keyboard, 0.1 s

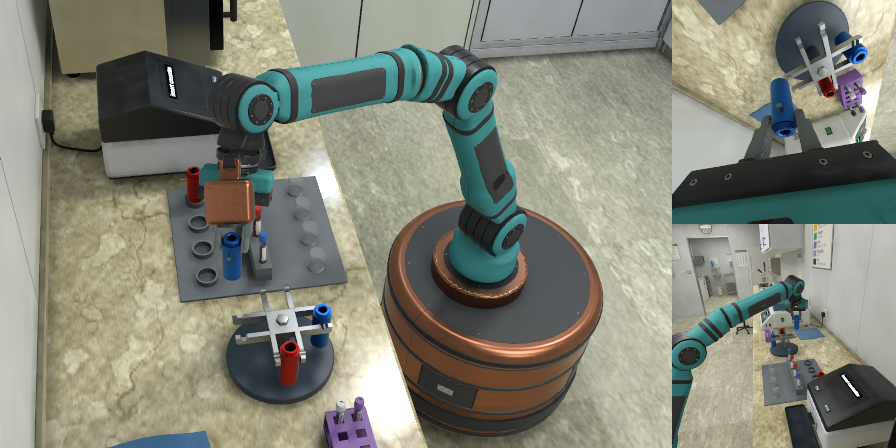R -91 981 938, -4 89 -46, 100 0 -9, 31. Camera 1225, 5 70 71, 100 -8 0

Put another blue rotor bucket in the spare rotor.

> d5 f11 s12 q4 x10
